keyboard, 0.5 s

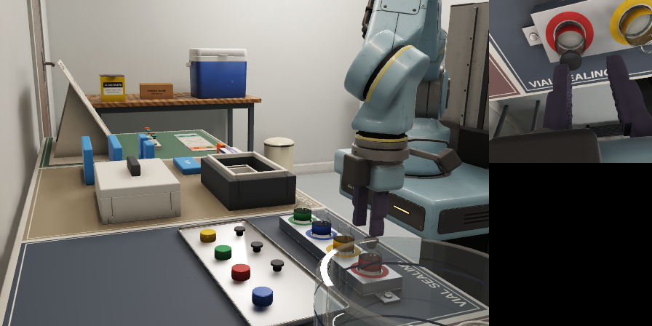R 170 223 590, 0 100 1, -34 -1 94, 28. Camera 308, 0 23 97, 100 -1 0

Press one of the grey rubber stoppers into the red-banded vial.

> a1 f21 w5
